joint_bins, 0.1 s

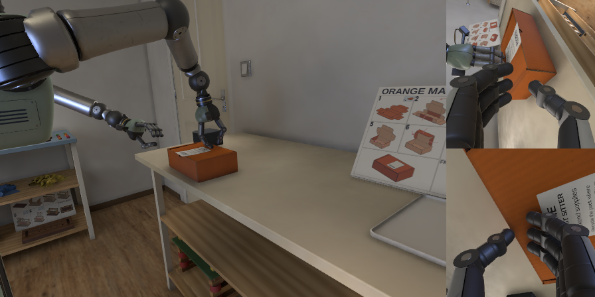R joints 107 -2 -122 68 -67 19 6, 638 -12 95, 14 -6 -99, -89 43 -16, 15, tips 0 -17 145, 23 16 146, 0 16 146, -23 15 146. L joints 60 81 -91 119 -6 24 70, 481 180 112, 35 -87 -33, -31 23 -92, 20, tips 0 19 145, 23 -18 147, 0 -18 147, -23 -19 147. Torso joints 701. Base. Camera 56 -864 326, 57 78 -24, 80 -60 -7

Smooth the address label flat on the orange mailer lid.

128 128 128 128 128 128 128 33 128 128 128 128 128 128 128 128 128 128 128 128 128 128 128 128 128 128 128 43 128 129 128 128 127 128 128 126 128 128 127 128 128 128 128 128
